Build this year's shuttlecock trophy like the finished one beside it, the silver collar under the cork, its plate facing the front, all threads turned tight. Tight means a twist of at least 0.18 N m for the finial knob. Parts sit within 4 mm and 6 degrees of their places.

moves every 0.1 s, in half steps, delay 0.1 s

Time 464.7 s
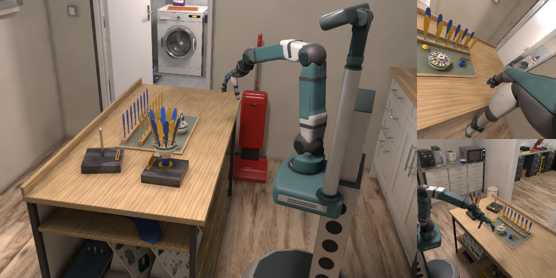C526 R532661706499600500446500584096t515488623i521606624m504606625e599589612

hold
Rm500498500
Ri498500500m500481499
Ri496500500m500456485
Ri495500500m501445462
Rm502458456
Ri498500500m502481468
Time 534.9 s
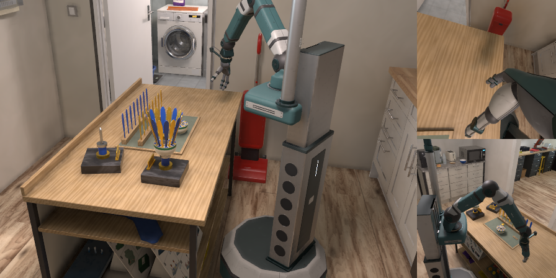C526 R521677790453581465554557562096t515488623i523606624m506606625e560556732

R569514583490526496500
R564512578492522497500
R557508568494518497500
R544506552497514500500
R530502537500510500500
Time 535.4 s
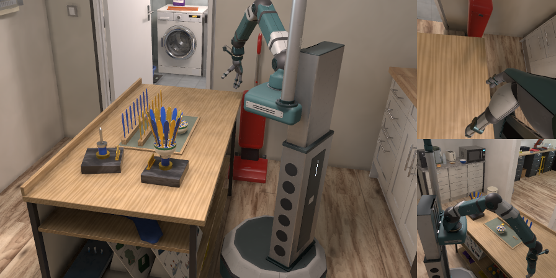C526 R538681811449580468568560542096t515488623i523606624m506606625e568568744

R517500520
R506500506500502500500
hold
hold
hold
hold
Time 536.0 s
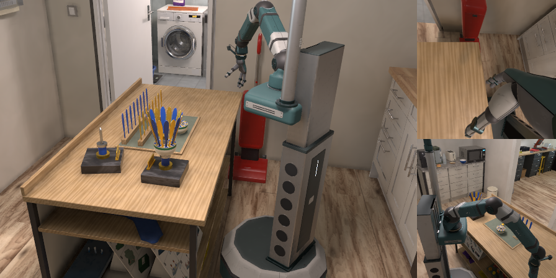C526 R543681816448580470570560539096t515488623i523606624m506606625e570571747

B500500498
B499500492
B497500483
B495500472
R504500501 B494500462
B492500454
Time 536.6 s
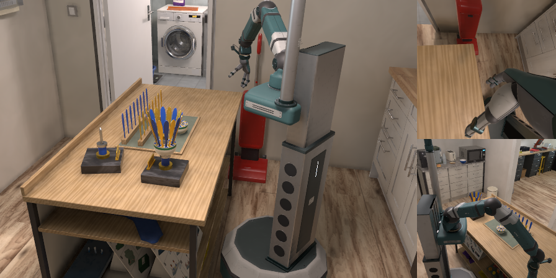C526 R550681818446580473571560536096t515488623i523606624m506606625e574571747

B491500446
B490501439
B489501432
R501500501 B487501428
B487501424
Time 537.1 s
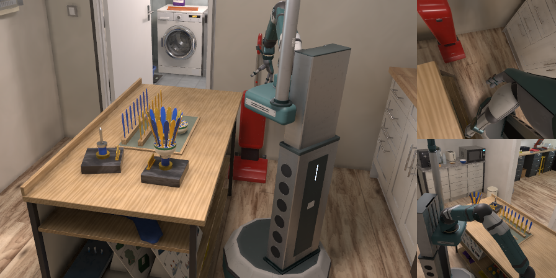C526 R587681821442580485577560520096t515488623i523606624m506606625e595571747

R501498499 B486501420
B486501418
B486501418
B487501418
B487501419
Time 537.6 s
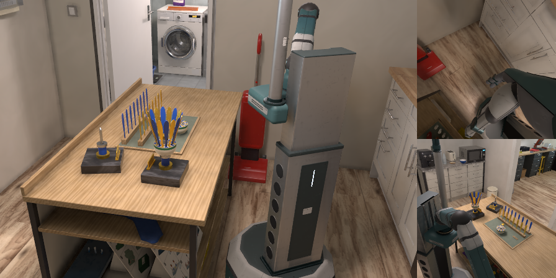C526 R638681813440580502580560497096t515488623i523606624m506606625e624571739

B487501422
B487501427
B488501432
B490501439
B491501446
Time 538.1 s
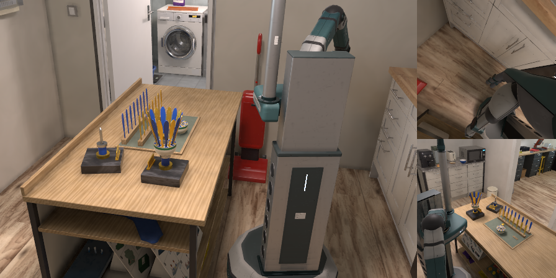C526 R682681791443580519576560475096t515488623i523606624m506606625e648571724

B492501453
R497500500 B493501462
B495500472
B497500481
R497500503 B499500490
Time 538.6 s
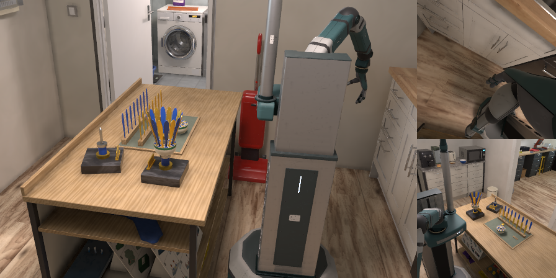C526 R704681773447580528571560463096t515488623i523606624m506606625e660571713

B496500500
B488500510
B477500519
B465499528
R499498499 B455499537
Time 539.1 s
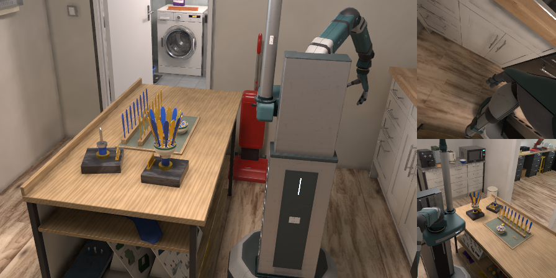C526 R702681769446580527571560463096t515488623i523606624m506606625e659571708

B448498543
B441498547
R499500499 B436497550
B433497552
B432497553
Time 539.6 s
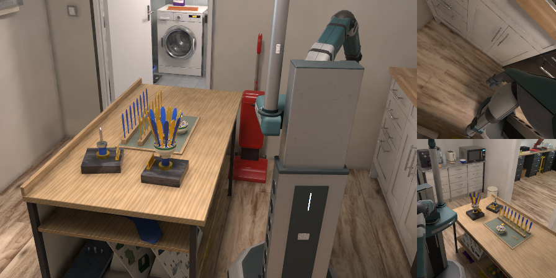C526 R679681754443580519576560475096t515488623i523606624m506606625e646571687

B432497552
B436497551
B441497547
B447497541
B455498533
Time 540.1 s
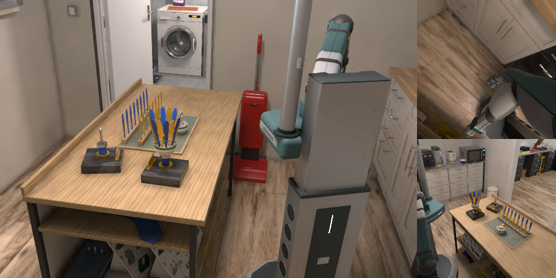C526 R655681730440580508579560490096t515488623i523606624m506606625e635571659

R501500501 B465499525
B476499517
R503502503 B487499510
B497499505
B503499508
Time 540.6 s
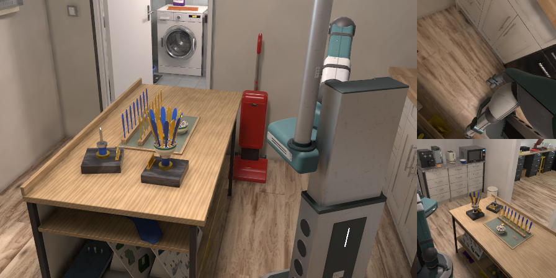C526 R645681717440580503580560497096t515488623i523606624m506606625e632571644

B507499519
R496500501 B509500530
B512500541
B515500549
B518500557
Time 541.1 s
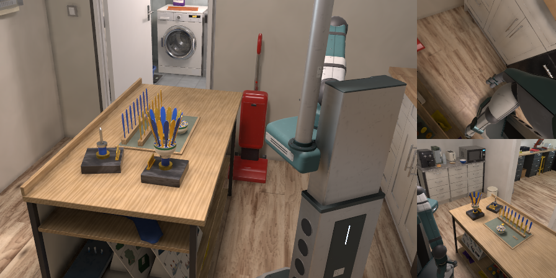C526 R632681723440580498580560503096t515488623i523606624m506606625e624571649

R497500500 B520501564
B522501571
B523501577
B524501581
B525502584
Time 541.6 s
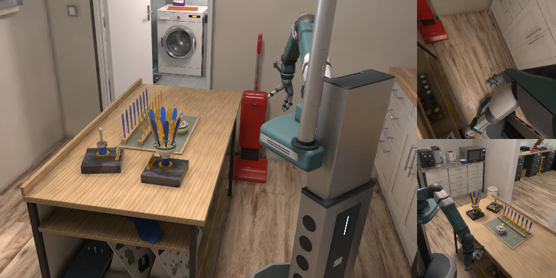C526 R589681732442580484577560521096t515488623i523606624m506606625e599571658

B526502586
R497500500 B526502586
B526502584
B525502582
B524502578
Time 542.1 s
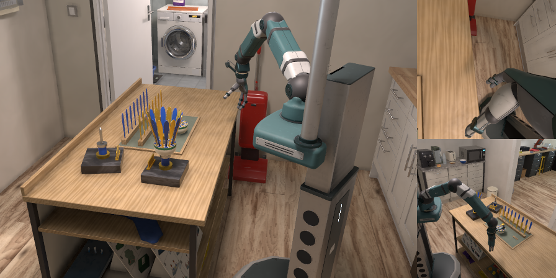C526 R532681729450580467567560543096t515488623i523606624m506606625e564571661

B522502572
B520502565
R503500500 B518501558
B516501549
B513501540
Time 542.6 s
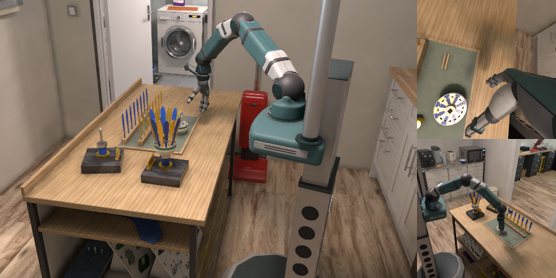C526 R487681712460580455554560559096t515488623i523606624m506606625e535571655

R501498501 B510501531
B507501520
R503500503 B503500510
R503500503
hold
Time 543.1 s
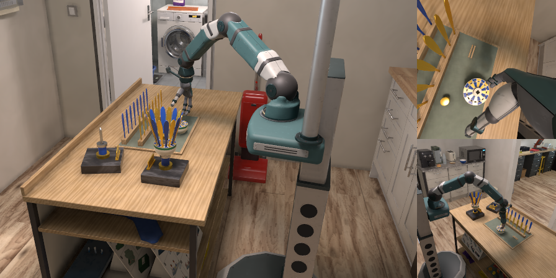C526 R470681703464580451547560564096t515488623i523606624m506606625e524571651

hold
hold
hold
hold
hold
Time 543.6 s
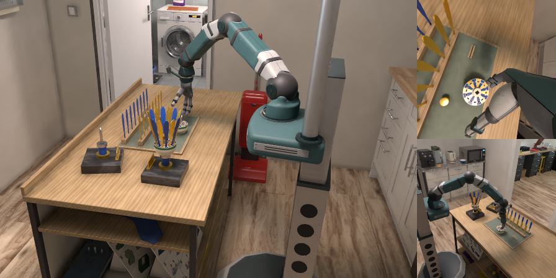C526 R471681703464580452547560564096t515488623i523606624m506606625e524571651

hold
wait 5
R504506513500502500500t500506501i500494501m500495500
R508512523500504500500
R509522524500504500500t500505501i500497501m500499500
R507526519500504500500i500499500m500498500
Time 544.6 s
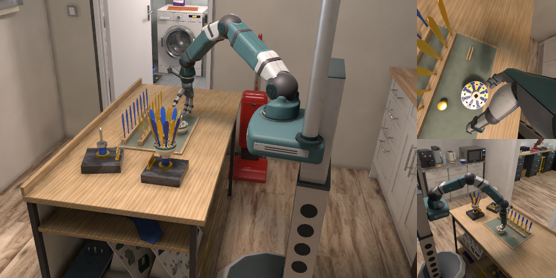C526 R472683706463580452549560563093t515493624i523600625m506602625e525573653

R504520510
hold
hold
hold
R500512500
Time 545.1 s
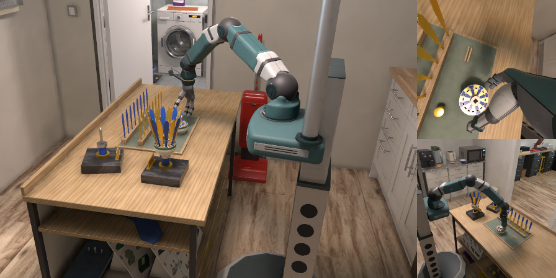C526 R473686708463580453550560563092t515494624i523599625m506601625e524576655

R500528500
R500538500
R500540500
R500542500
R500542500
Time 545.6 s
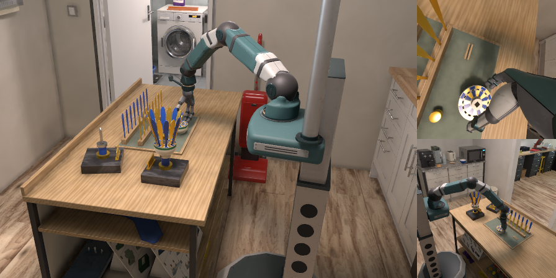C526 R473694708463580452550560563092t515494624i523599625m506601625e523580656

R500536500
R500530500t500502500i500499500m500499500
R499518499t500506501i500497500m500497500
R499508499t500504500i500496500m500495500
R499502499t500507501i500497501
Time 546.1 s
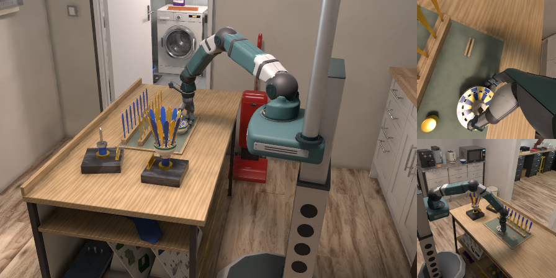C526 R473702708463580452550560563086t515497625i523597625m506599625e522586658

R499502499t500503500i501496500m500495500
R497504497501498501500t500503500i500497500m500498500
R497504497t500508500i500495500m500495500
R497504497t500499500i500501500m500499500
Rt500505500i500497500m500495500
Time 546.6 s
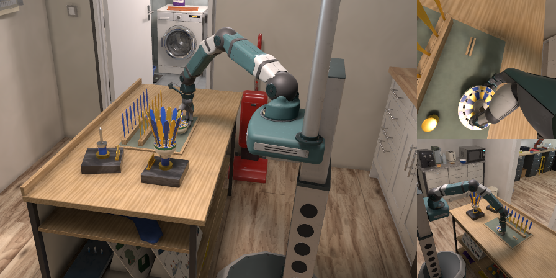C526 R472703708463580453549560563073t516504625i523591626m506592625e521586658

R499504499t500511500i500494500m500493500
R497504497t500514500i500493500m500492500
Rt500516499i500493500m500493499
Rt501517499i499493500m500492499
Rt501520498i499489500m500489499
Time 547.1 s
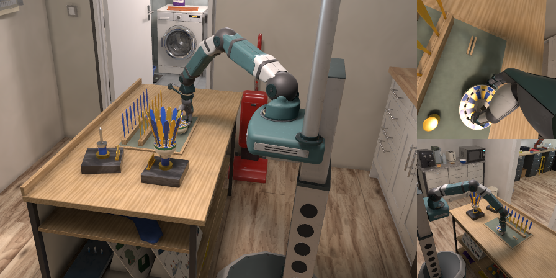C526 R472703707463580453549560563065t515508625i524588626m506588625e521587658

Rt501520498m500488499
hold
hold
R501482499
R500462497
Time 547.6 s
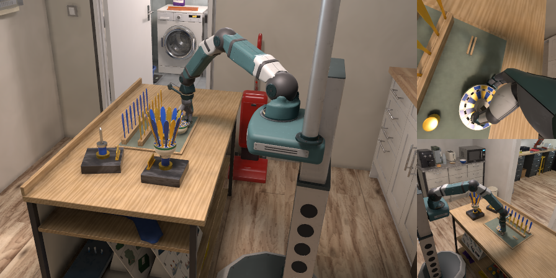C526 R472703707463580453549560563063t516509625i524587626m506587625e521587658

R488448481500502500500
R475446460500504500500
R463450438500506500500
R456454423500510500500
R455454416500512500500
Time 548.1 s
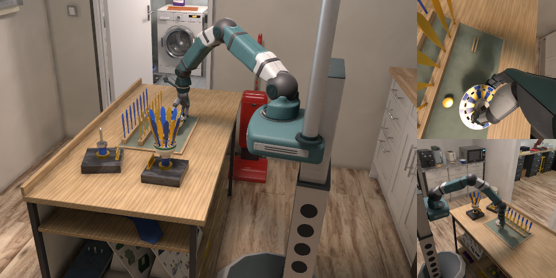C526 R466691697461580454551560561063t516509625i524587626m506588626e520576651

R453452414499514499500
R453450417499514499500
R451450417500514500500
R448452420500516500500
R443456421500516500500
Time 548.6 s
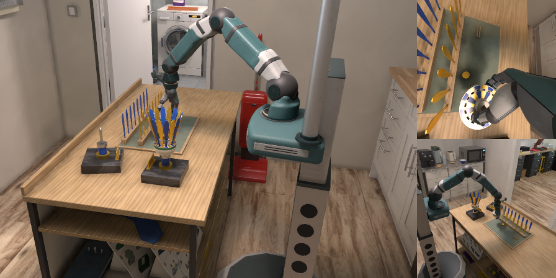C526 R452679675455580460559560554063t516509625i524587626m506588626e516564637

R438460424499516499500
R433462425499516499500
R428464428500518500500t499519498
R426466429500518500500
R423470432500518500500
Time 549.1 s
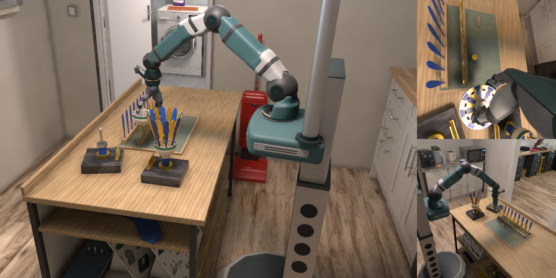C526 R434669655449580467567560543063t515510624i524587626m506588626e511561624

R421474435500518500500
R418474438500518500500
R418474438499518499500
R418470438500516500500
R420470441500516500500
